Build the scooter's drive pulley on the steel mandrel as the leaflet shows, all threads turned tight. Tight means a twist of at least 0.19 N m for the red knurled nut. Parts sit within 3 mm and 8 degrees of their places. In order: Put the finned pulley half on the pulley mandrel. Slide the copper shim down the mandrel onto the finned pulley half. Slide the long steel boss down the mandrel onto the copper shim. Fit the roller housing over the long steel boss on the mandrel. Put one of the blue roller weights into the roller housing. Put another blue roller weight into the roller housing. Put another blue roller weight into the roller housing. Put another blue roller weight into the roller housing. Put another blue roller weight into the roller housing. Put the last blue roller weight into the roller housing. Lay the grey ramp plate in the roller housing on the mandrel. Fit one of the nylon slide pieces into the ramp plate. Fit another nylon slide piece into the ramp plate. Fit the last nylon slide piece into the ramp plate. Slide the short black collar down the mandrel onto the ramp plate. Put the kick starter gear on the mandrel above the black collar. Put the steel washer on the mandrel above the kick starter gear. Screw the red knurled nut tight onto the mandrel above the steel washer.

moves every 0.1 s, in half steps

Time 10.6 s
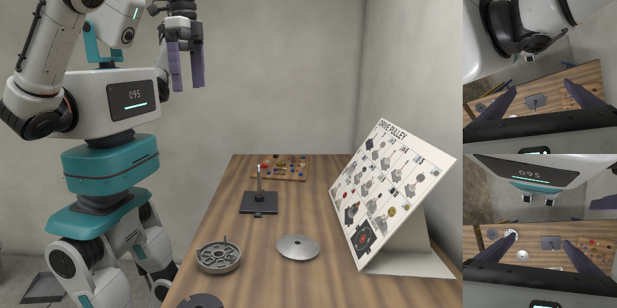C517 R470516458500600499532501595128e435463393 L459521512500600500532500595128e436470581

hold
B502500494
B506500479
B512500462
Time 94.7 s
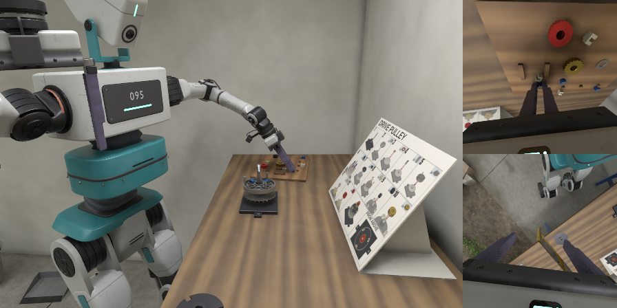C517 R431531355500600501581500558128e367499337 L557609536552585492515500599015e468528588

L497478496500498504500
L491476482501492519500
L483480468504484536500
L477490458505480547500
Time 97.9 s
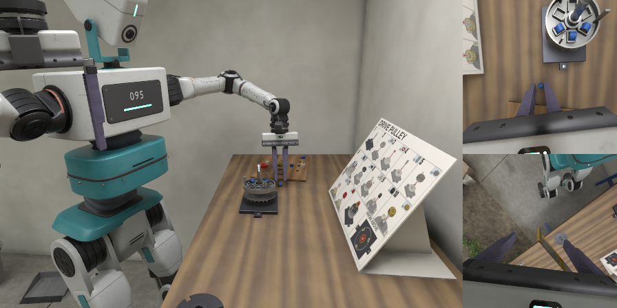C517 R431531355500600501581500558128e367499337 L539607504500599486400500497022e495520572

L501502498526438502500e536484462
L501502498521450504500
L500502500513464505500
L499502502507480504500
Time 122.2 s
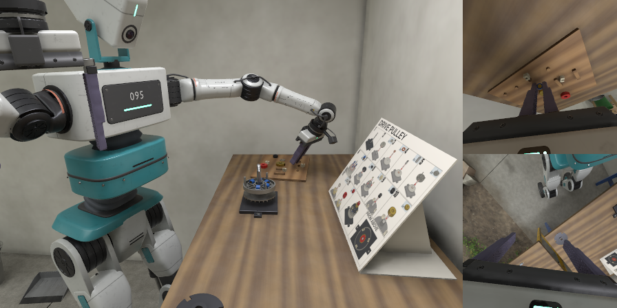C517 R431531355500600500581500558128e367499337 L560605548463584539428500431014e516524537

L490522481515510515500
L496520495504502505510
L500510500500500500507
hold
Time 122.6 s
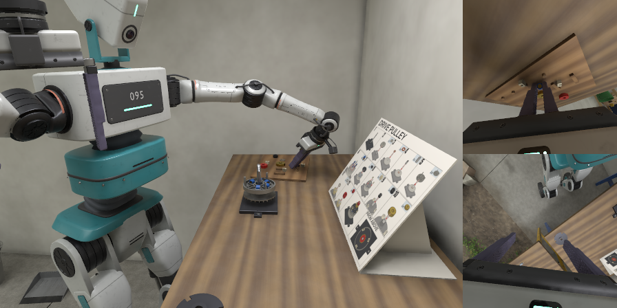C517 R431531355500600501581500558128e367499337 L559609546459579546425500434014e518529529

hold
hold
L500500500
L500494500
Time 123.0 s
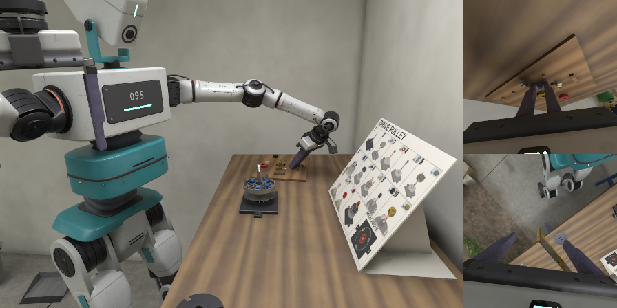C517 R431531355500600501581500558128e367499337 L559609546459579546425500434021e518529529

L500484500
L502480501496512498500
L500482500490528493500
L498484499487538491500
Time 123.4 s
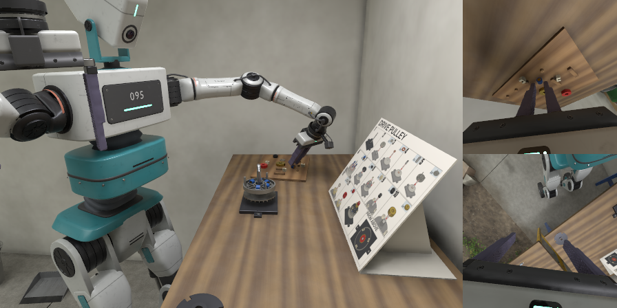C517 R431532355500600501581500558128e367499337 L559605546469582547416500445021e516522537

L500490500480548490500e464466592
L501498498475558492500e454482596
L498502495474564493500
L498502495473564495500e444510586
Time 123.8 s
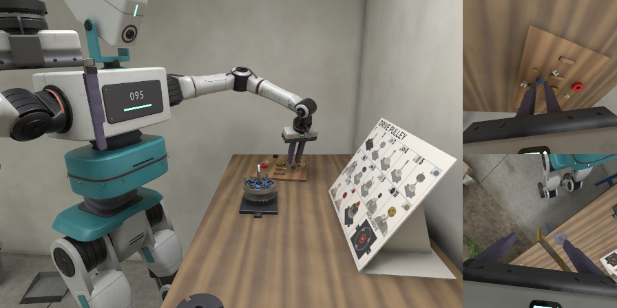C517 R431531355500600501581500558128e367499337 L559604545495592540401500488021e506517557

L499502497473564500500
L500502500473564504500
L501500498472564506500
L499502497473562508500
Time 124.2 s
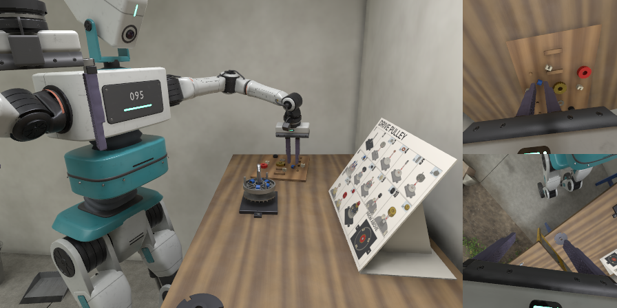C517 R431531355500600501581499558128e367499337 L559604545507597522405500530021e494520572

L498502499476562512500
L498502499478564516500
L501502498484552514500
L501500498488538510500
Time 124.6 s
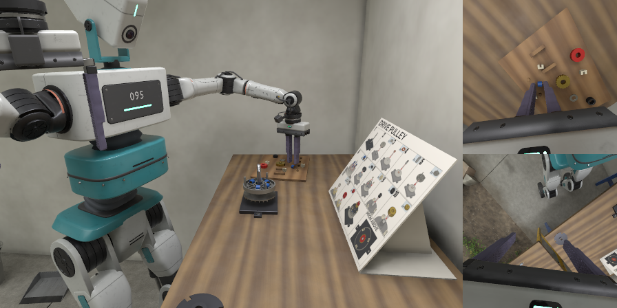C517 R431531355500600501581500558128e367499337 L559605545502600502429500571021e491521575

L498500499495522506500
hold
L500500500
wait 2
L500506500500498500500
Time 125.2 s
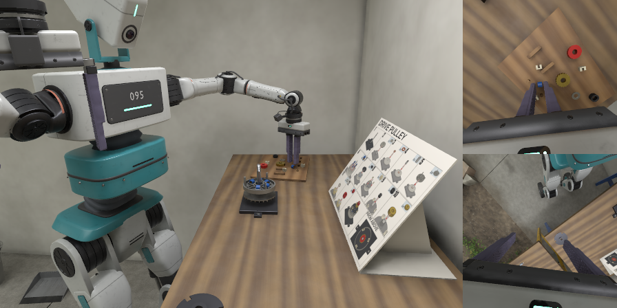C517 R431531355500600501581500558128e367499337 L559605545500600500434500575021e492521574

L498514499
L498520499500498500500
L500520500500498500479
L500512500
